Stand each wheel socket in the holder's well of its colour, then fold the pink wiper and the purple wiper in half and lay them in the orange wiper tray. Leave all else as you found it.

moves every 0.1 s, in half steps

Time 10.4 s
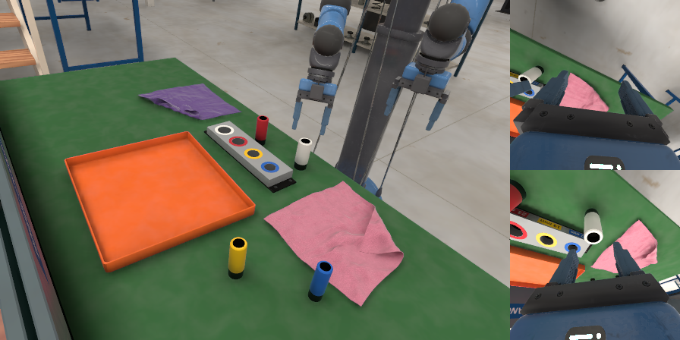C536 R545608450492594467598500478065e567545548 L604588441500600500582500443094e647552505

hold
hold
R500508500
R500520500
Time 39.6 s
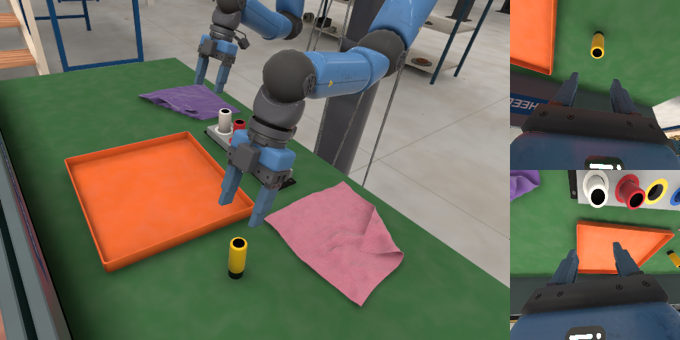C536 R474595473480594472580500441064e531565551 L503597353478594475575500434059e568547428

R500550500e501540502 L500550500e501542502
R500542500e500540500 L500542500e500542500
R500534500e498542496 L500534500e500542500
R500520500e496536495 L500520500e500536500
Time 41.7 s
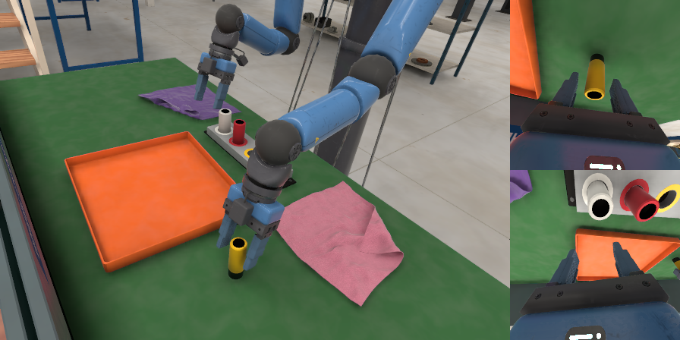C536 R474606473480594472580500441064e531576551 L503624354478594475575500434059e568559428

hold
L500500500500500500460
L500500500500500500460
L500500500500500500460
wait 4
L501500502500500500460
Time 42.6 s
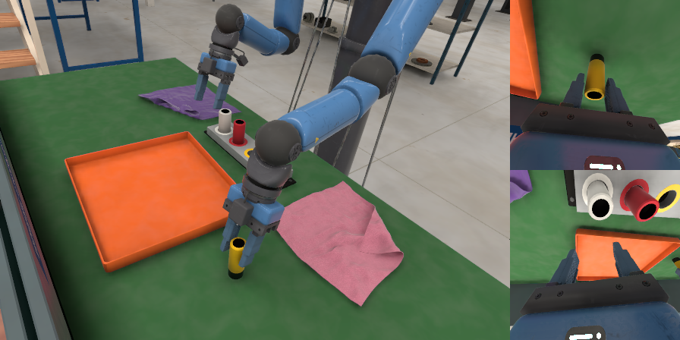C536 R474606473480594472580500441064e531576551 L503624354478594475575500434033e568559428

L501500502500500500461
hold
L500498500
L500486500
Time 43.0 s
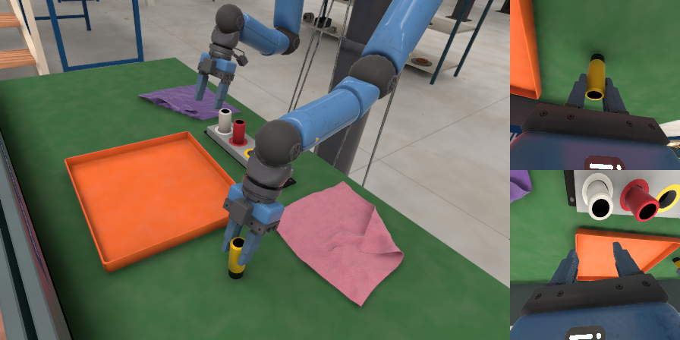C536 R474606473480594472580500441064e531576551 L503624354478594475575500434032e568559428

L502468504
L501442517498504501500
L502428537498508501500
L505440568500512500500
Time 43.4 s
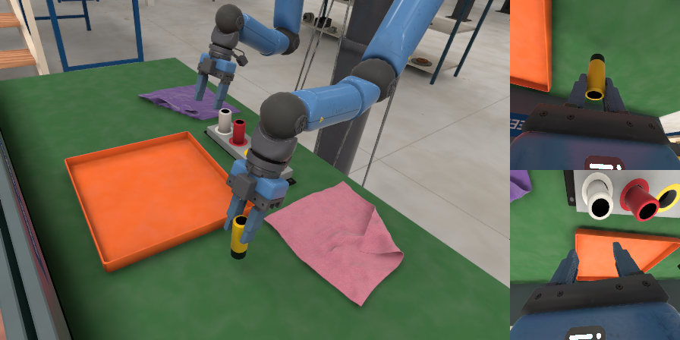C536 R474606473480594472580500441064e531576551 L503611360476594475572500431032e571562432

L506462594499518498500
R501500502 L505480608499520498500
L506486609499522498500
L506490609499522498500
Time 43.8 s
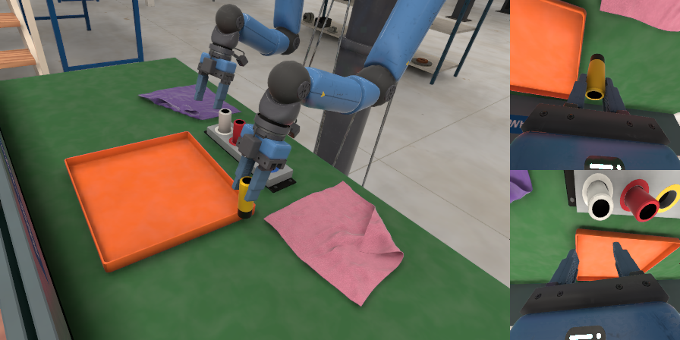C536 R474606473480594472580500441064e531576551 L505607383474594478561498421032e578569445

L506490609500522500500
L507490611500522500500
L507490611500522500500
L507490611500522500500
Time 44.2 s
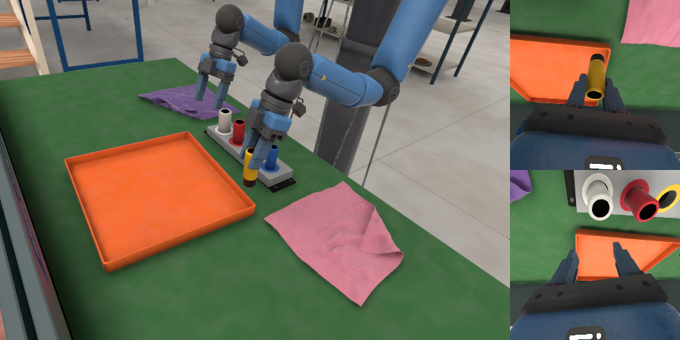C536 R474606473480594472580500441064e531576551 L506605407471594482547498412032e586574457

L506488609501522502500
L507488611503522501500
L507490611502522499500
L507490611502522499500
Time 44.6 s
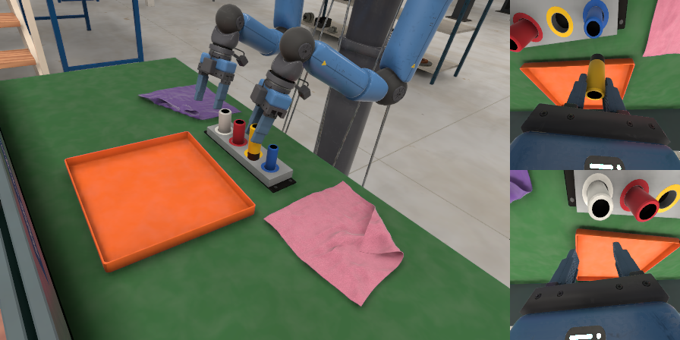C536 R474606473480594472580500441064e531576551 L508603428469594487534498406032e595576465

L506490609503522501500
L507500602503520501500
L505512588503518501500
L502522552503512501500
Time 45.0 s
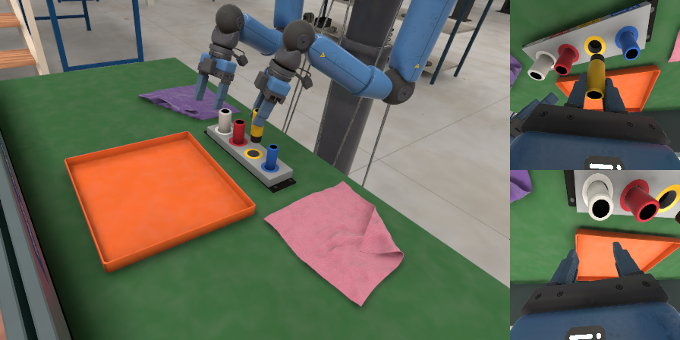C536 R474606473480594472580500441064e531576551 L509604451467594493518499402032e602577469

L502526519
L500518504
hold
hold
hold
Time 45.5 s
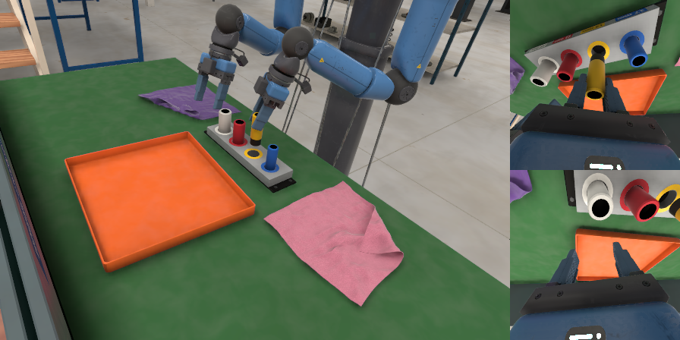C536 R474606473480594472580500441064e531576551 L509608452466594494518500402032e604577469

hold
hold
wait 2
L502510499
L502524499
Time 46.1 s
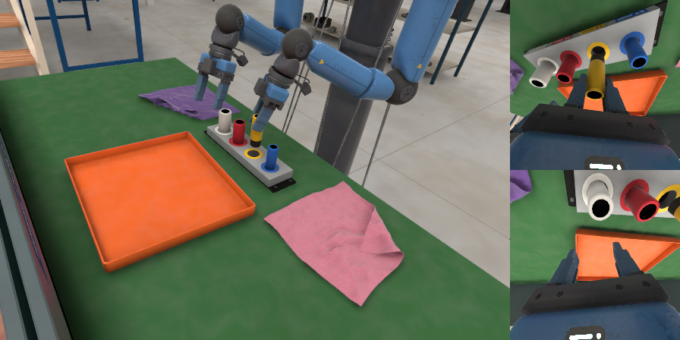C536 R474606473480594472580500441064e531576551 L510610452467594494518500402032e604577469

L502536499
L500542500
L500540500
L501534502
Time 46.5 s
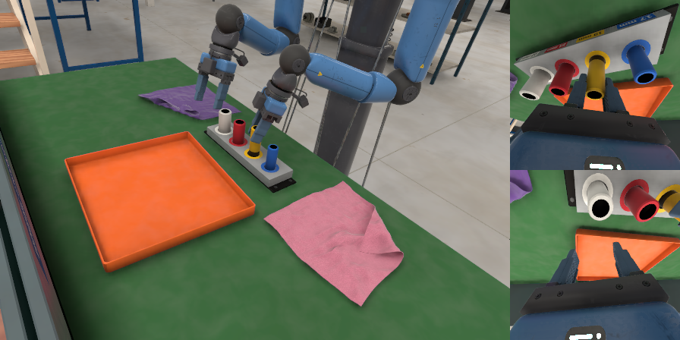C536 R474606473480594472580500441064e531576551 L509619452466594494518500402032e606577470

L503528501
L503522501
L503512501
L503504501
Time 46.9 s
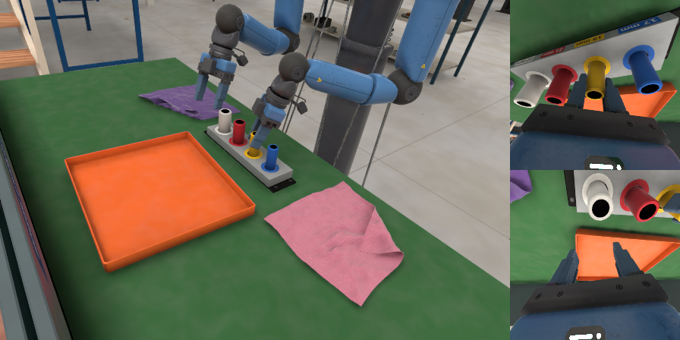C536 R474606473479594472580500441064e531576551 L509622452466594494518500402032e607577470

hold
hold
L503506501499500498515
hold
hold
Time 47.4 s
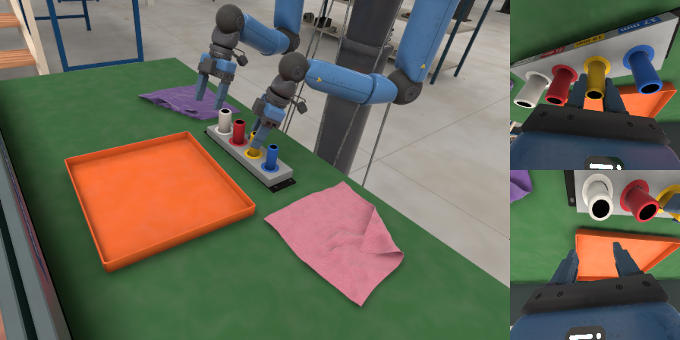C536 R474606473479594472580500441064e531576551 L509622452466594493518499402032e607577470

L503506501502500499500
hold
hold
R505500496502496499478 L500492500
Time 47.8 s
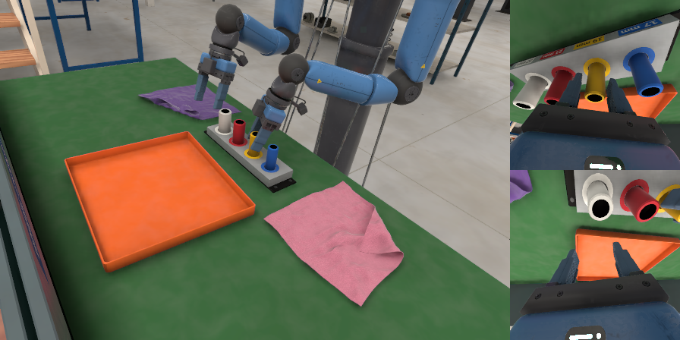C536 R474606473480594472581500441064e531576551 L510623452466594494518500402047e607577470

R510500489503492501500 L500480500
R521502473504484500500 L499458498499500503500
R534502458507474501500 L500432496496502506500
R540504448510468502500 L505432487492504512495
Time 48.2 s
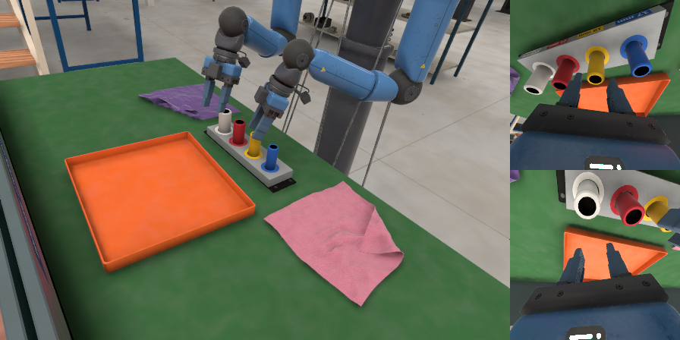C536 R480607466483595474589503454042e528577548 L510612451463593493517499401047e607577470

R543504445510466502500 L507452477488506521500
R545504444510464502500 L514474463483510525500
R547504445510464502500 L526490446479514521500
R547502443510464502500 L535498433477518508500
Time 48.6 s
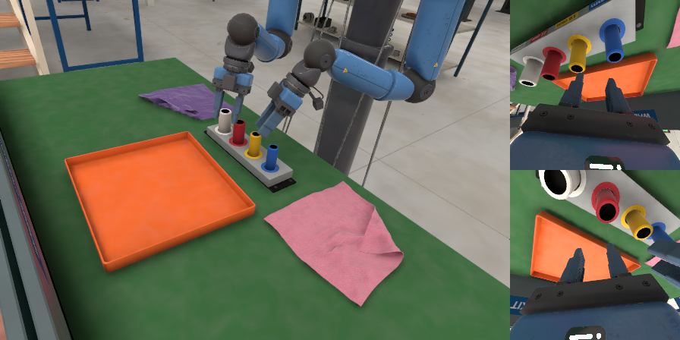C536 R490608454488597478598508480042e524577539 L514607442448584485508488401042e617576473

R545502444509464500500 L541502426476520496500
R543504445509464500500 L543504421476520487500
R541504446510464502500 L545506422476520482500
R543504445510464502500 L547504421478520481500
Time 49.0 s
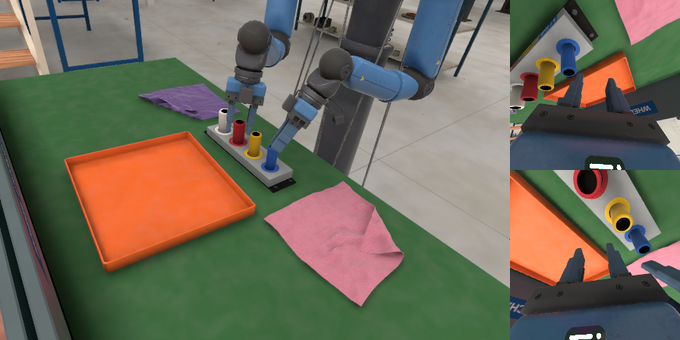C536 R499609441492598482599510508042e521576528 L524608425454586478491471405042e618576477

R543504445510464502500 L549504420482522480500
R543504445510464502500 L550504417485524478500
R543502445510464502500 L550504417487524477500
R543502445508466503500 L549504420492524477500
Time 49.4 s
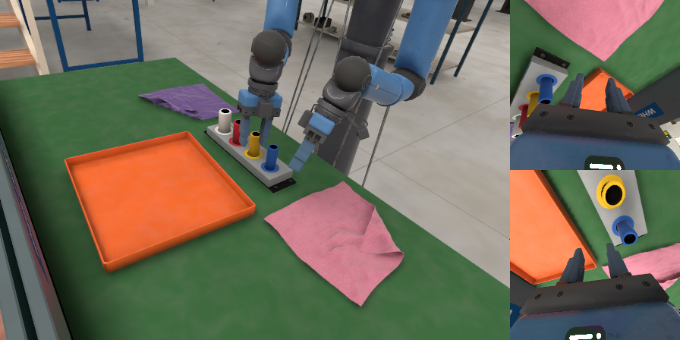C536 R509610429494599488593510536042e521573514 L535609407463590477469464412042e611577476

R543504445508466503500 L550506422498526477500
R542504448510464502500 L549504425502526475500
R540502448510466502500 L548504427503526477500
R533502456507472501500 L547504430505526478500
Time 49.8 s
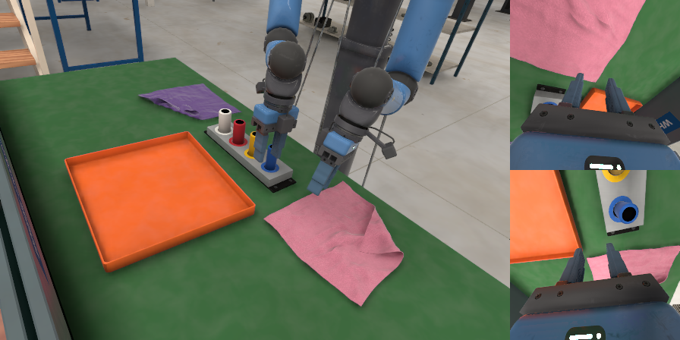C536 R518611417494600494580508559042e523567501 L545610390475596485446473420042e602577465

R524500471503480501500 L547504430507526477500
R515500484501488502500 L546502433506526475500
L543500436505524478500
L535500447505520482500
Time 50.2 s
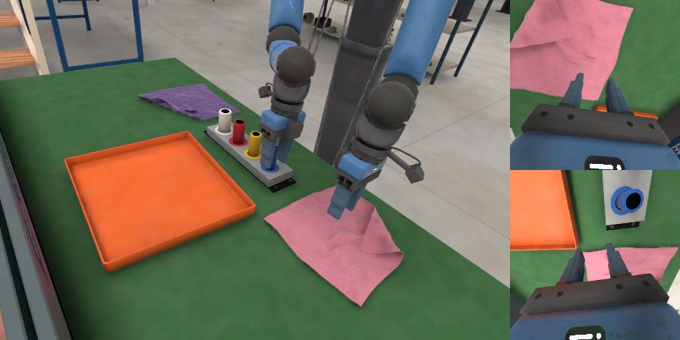C536 R521611414494600495575508566042e525565496 L555611375489599493428487431042e595574450

L525500464503514488500
L515500480501508493500
hold
hold
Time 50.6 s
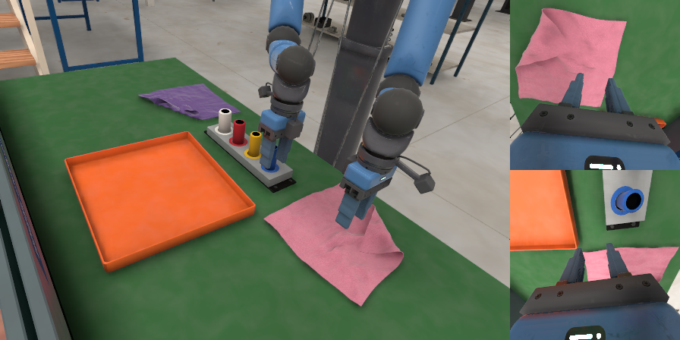C536 R521611414494600495575508565042e525565496 L558611371493600495424492435042e594573445

hold
hold
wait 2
L499500498
hold
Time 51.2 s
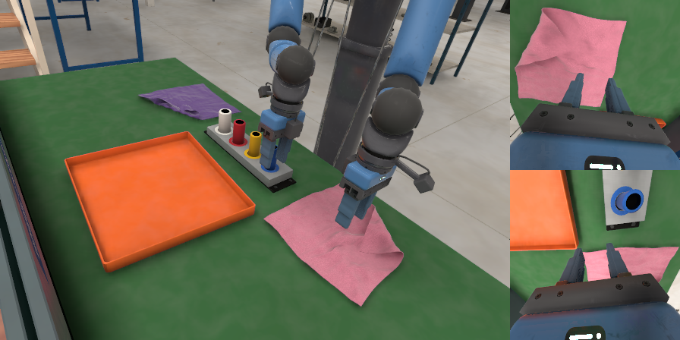C536 R521611414494600495575508565042e525565497 L558611371493600495424492435042e593573445

hold
hold
B498502500
B494509500
L501500502 B489518500
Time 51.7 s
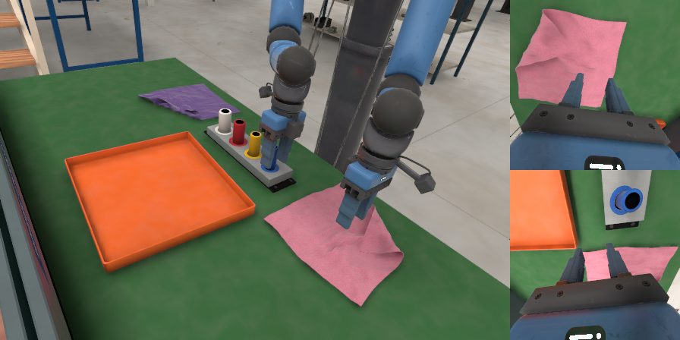C536 R522611414494600495575508565042e526565496 L559611371494600495424492435042e595573444

R506498499500500500500 B484525500
B480531500
B478534500
B478534500
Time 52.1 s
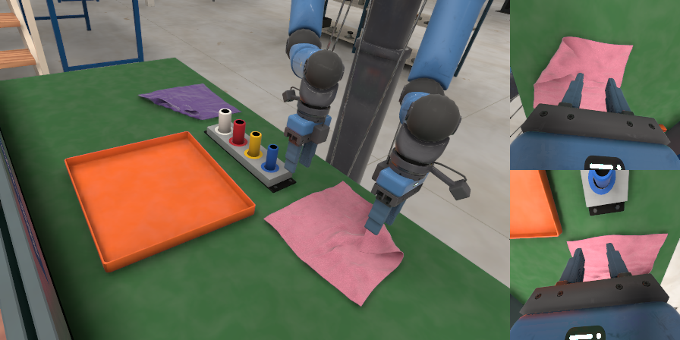C536 R538611412494600495575508565042e541565494 L575611368493600495424492435042e610573442

B480530500
L496498502499500498500 B484524500
B490516500
L494500501 B495507500
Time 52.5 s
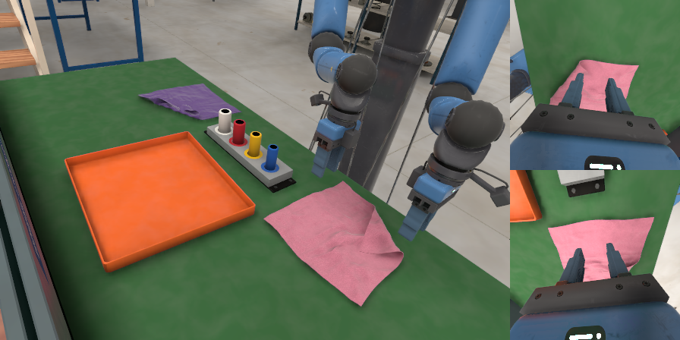C536 R552611410494600495575508565042e555565492 L589611366493600494424491435042e624573440

hold
hold
L496498502
hold
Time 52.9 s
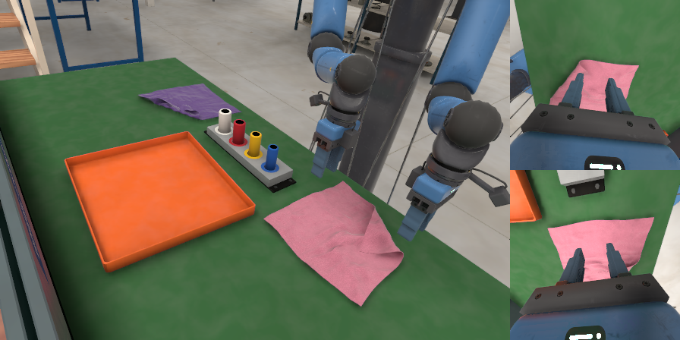C536 R550611410494600495575508565042e555565492 L587611367494600494424492435042e624573440

hold
R503510501502500499500 L497512499502500499500
R497528503503500497500 L488528497503500497500
R491552504505502496500 L475550494505502496500
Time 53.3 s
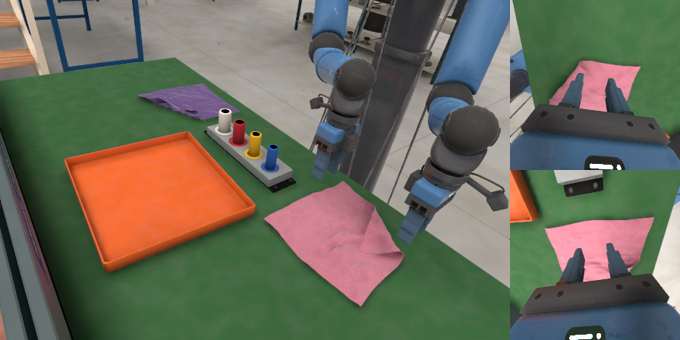C536 R551614410495600496575506565042e555565492 L587614366495600496424493435042e623572439

R487572506506502493500 L466570494506502493500
R491580504506502493500 L470580496506502493500
R495578504505502496500 L480578496505500496500
R499558503 L492560497502500499500
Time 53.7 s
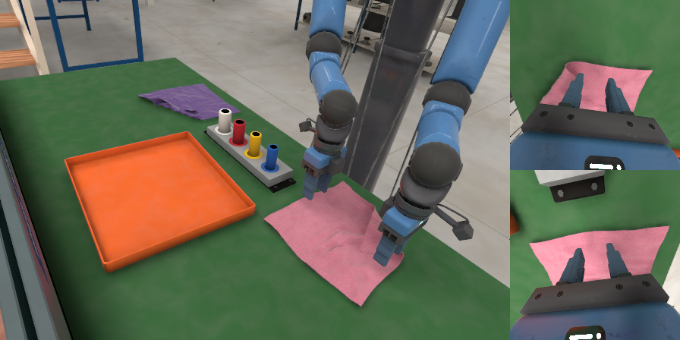C536 R549631411500600500577500564042e553564490 L581631365500600500423500436042e619571435

R501538502 L501538502
R501520502 L514520516
R501510502 L526510523
R500510500 L521510517
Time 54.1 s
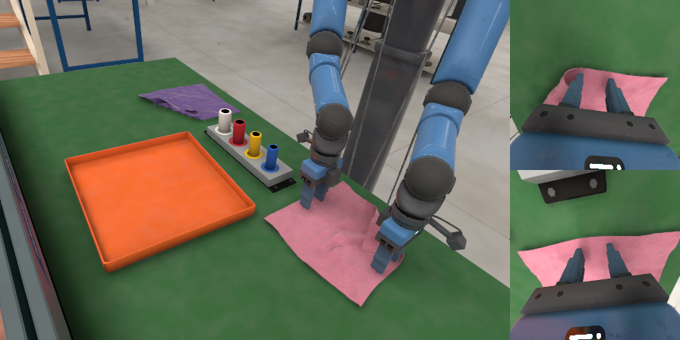C536 R549637411500600500577500564042e553564490 L583637367500600500423500436042e621572438

R500512500 L510514508
R500510500 L502510504
L500506500
hold
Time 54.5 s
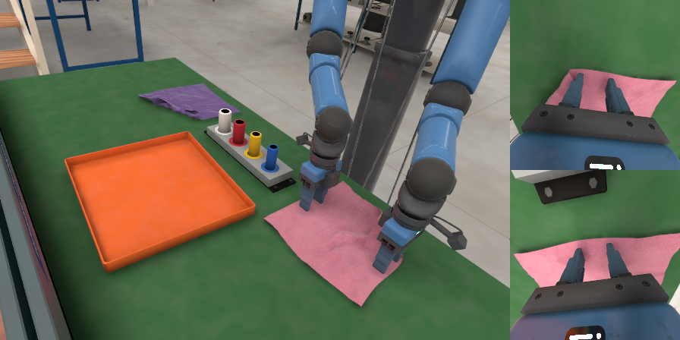C536 R549638411499600500577500564042e553563489 L585638368500600500423500436042e622572439

R499504498
R499504498500500500490 L500504500500500500490
R499502498500500500490 L500504500500500500490
R499502498500500500490 L500504500500500500490
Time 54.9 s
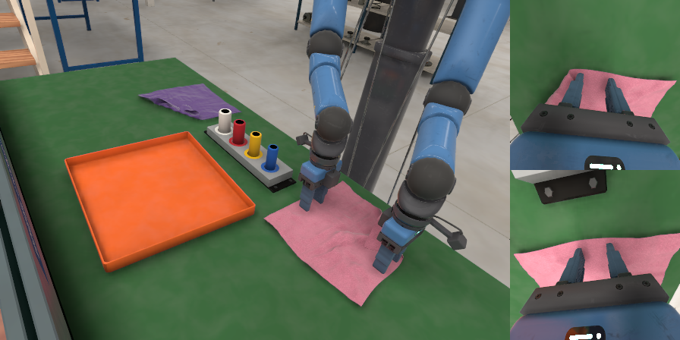C536 R549638411500600501577500564042e553563489 L585638368500600500423500436035e622572439

hold
L498504501501500502490
R500502500499500498490 L498504501501500502490
R500504500499500498490 L500504500500500500490
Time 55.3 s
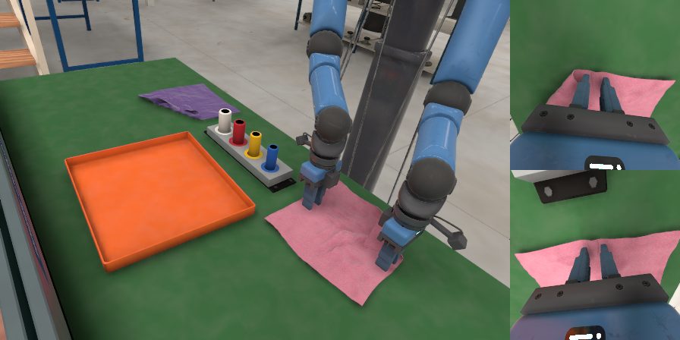C536 R549638411500600500577500564023e553563489 L585638368499600500423499436022e622572439

R500504500500500500490 L500504500500500500490
R500502500500500500490 L500504500500500500490
R500504500500500500494
R500504500500500500494 L500504500502500499494
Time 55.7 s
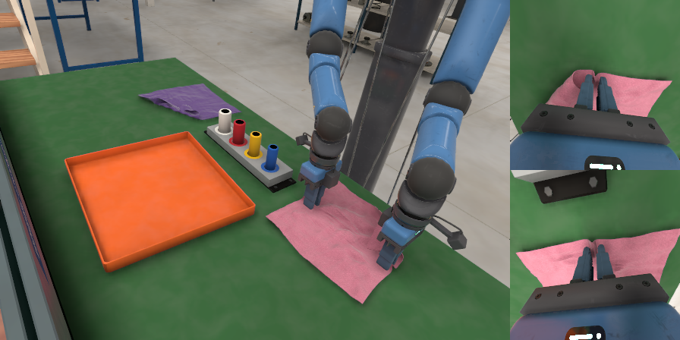C536 R549638411500600500577500564013e553563489 L585638368499600500423499436012e622572439

R500502500500500500494 L500504500502500499494
hold
R500504500500500500495 L501504502500500500495
hold
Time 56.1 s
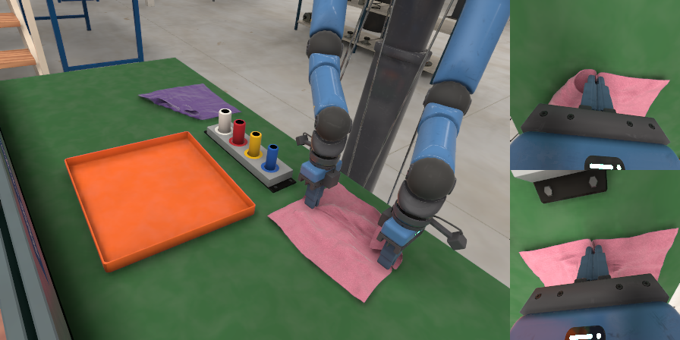C536 R549638411500600500577500564004e553563489 L585638368499600500423499436004e622572439

hold
hold
hold
R500502500
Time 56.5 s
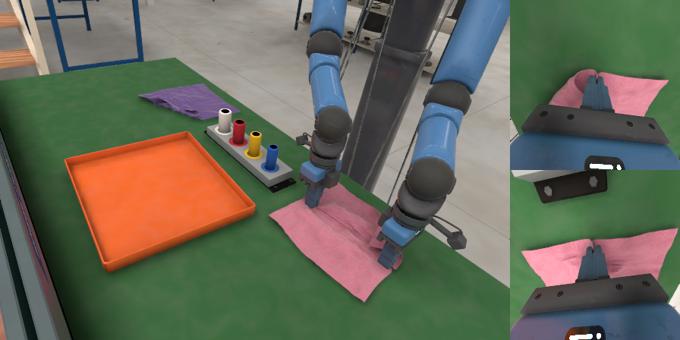C536 R549638411500600500577500564002e553563489 L585638368499600500423499436002e622572439

R500496500 L501496502
R500490500 L501490502
R500490500
hold
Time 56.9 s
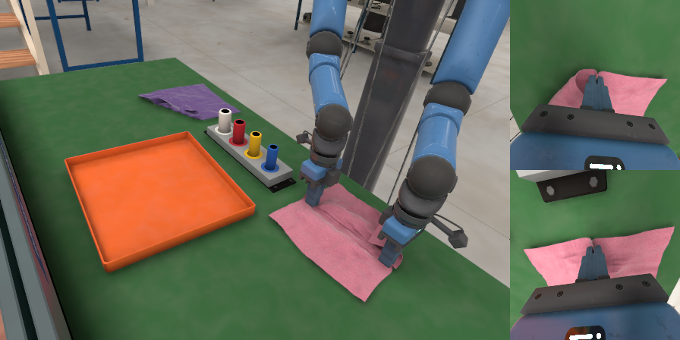C536 R549637411500600500577500564002e553564490 L585637369500600500423500436002e622572439

hold
hold
hold
hold
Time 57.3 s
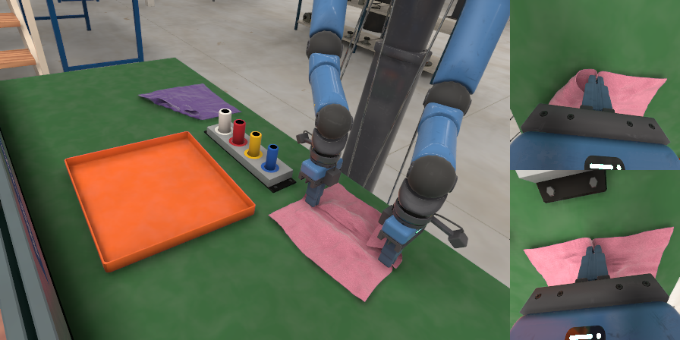C536 R549637411500600500577500564002e553564490 L585637369500600500423500436002e622572439

R498500501 L499498498
hold
hold
hold
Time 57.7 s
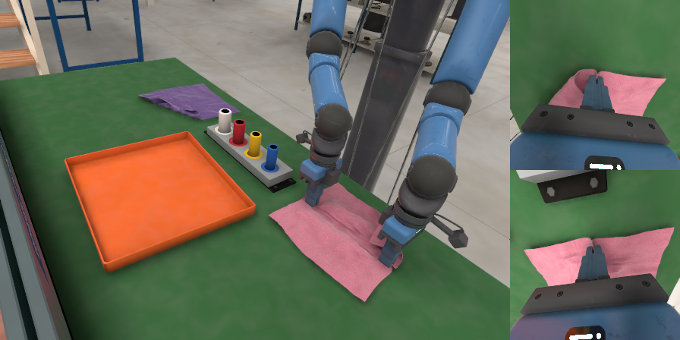C536 R549637411500600500577500564002e553564490 L584637368500600500423500436002e622572439

hold
hold
hold
hold
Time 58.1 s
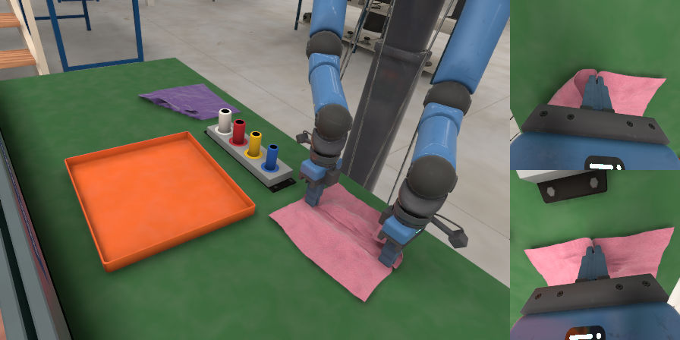C536 R549637411500600500577500564002e553564490 L584637368500600500423500436002e622572439

hold
hold
hold
hold
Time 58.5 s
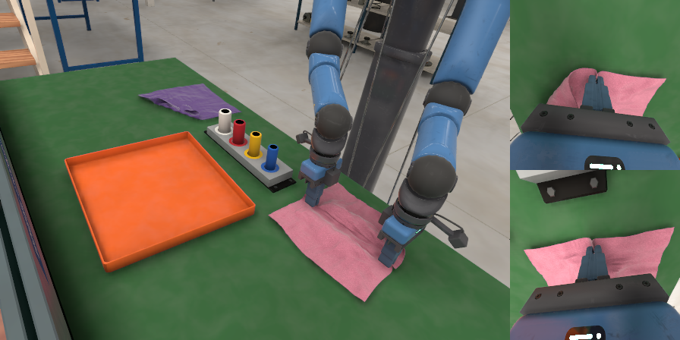C536 R549637411500600500577500564002e553564490 L584637368500600500423500436002e622572439

hold
hold
hold
R498490501 L498490501
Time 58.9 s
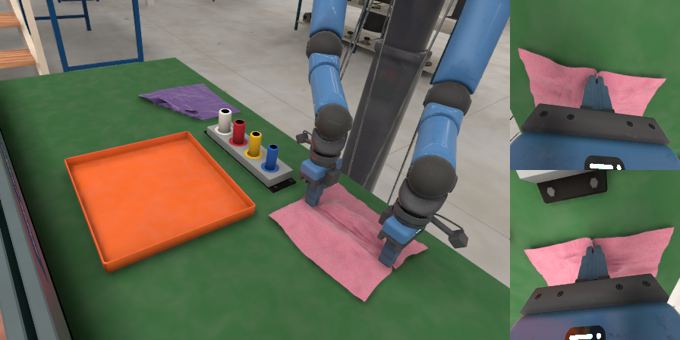C536 R549637411500600500577500564002e553564490 L584637368500600500423500436002e622572439

R496476500 L496476500
R491456500 L493456499
R487438501501500502500 L488438499
R483426501498500505500 L484424499495500504500
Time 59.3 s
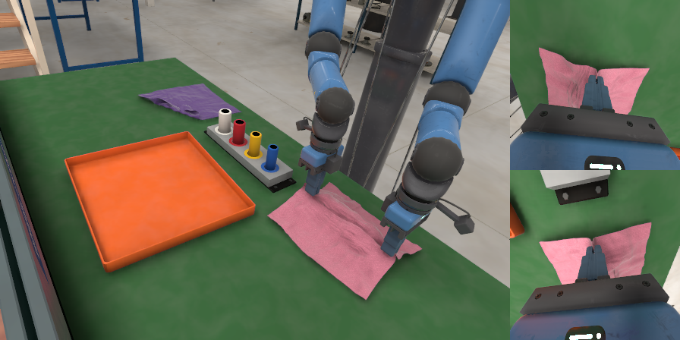C536 R547626411499600499577501564002e552564491 L582626368499600499423499436002e621572439

R479418498493500510500 L479416498493500510500
R472412497487500515500 L475412498489500514500
R468410497483498521500 L471410498482500519500
R459414497482498524500 L460414499481498522500
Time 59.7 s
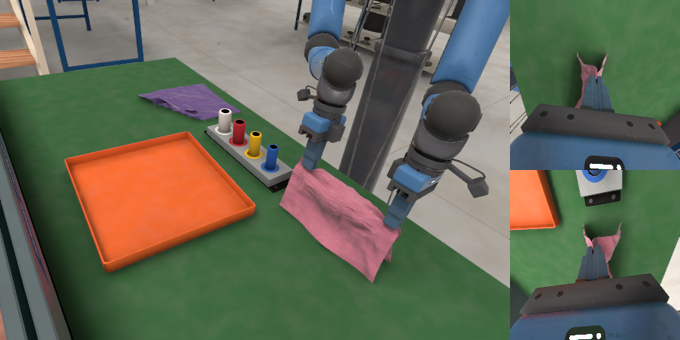C536 R540606410487598489575517564002e553566494 L576606368487598489425483436002e621573440

R445420495481498522500 L447422496481498522500
R422440489486498517500 L429440493486498517500
R404462487492498512500 L408462492490498511500
R392482486496498506500 L398482490494496507500
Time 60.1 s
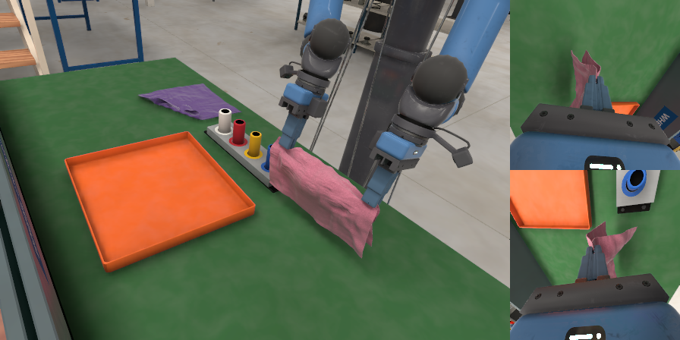C536 R522595408477595480571531563002e549566495 L559595367477595479429469437002e617571439

R389496487497496503500 L395494491
R391500488495496504500 L396500493497496503500
R394498489494498505500 L399500491495496504500
R396496489493498508500 L400498493493496508500
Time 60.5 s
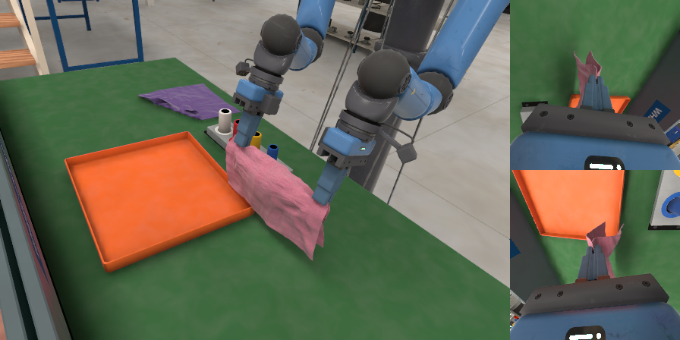C536 R498595405475594476569535564002e540563492 L536594365475594477431465436002e605566433

R400498489493496510500 L404498493492498510500
R412500490493496510500 L415500493491498509500
R428500491493498508500 L429500493493498508500
R449498495494500505500 L452500496494498507500
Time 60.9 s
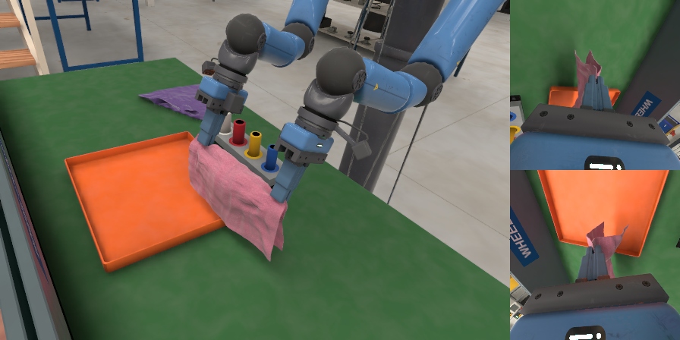C536 R480595403470591471565542563002e532561490 L518594363469591471435458437002e596561431

R470498496495500504500 L472500497
R488498499
R498498501 L500498500
hold
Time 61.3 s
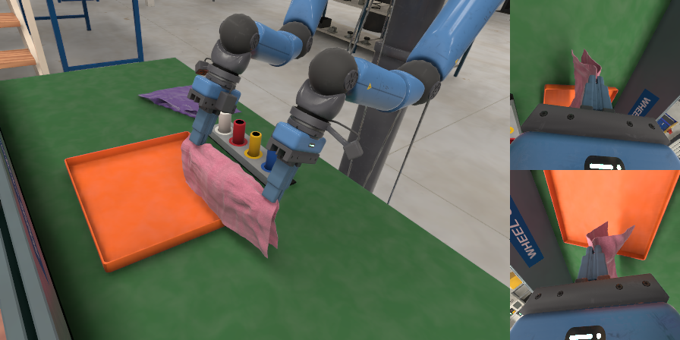C536 R477594403469590470565543563002e531560490 L516594363468590470435457437002e594560431

hold
hold
hold
B502498498
